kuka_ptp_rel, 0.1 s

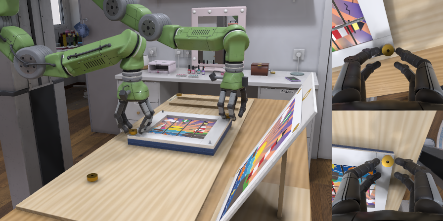R joints -13 -35 68 72 131 133 -44, 403 -126 59, 0 0 -100, -99 -14 0, 32, tips 18 -24 147, 18 24 147, -18 23 146, -18 -24 146. L joints -10 53 -1 37 145 109 48, 667 91 59, 0 0 -100, 30 95 0, 32, tips 18 24 147, 18 -24 146, -18 -23 147, -18 24 146. Torso joints 799. Base. Camera 851 -983 400, -35 89 -29, 93 36 -3

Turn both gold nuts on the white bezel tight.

R: PTP_REL {A1 0.19, A2 -1.76, A3 1.82, A4 -0.75, A5 0.77, A6 -1.19, A7 -11.50}
R: GRIP(31.3)
L: PTP_REL {A1 0.36, A2 -0.66, A3 0.05, A4 1.26, A5 -0.25, A6 0.72, A7 11.34}
L: GRIP(32.7)
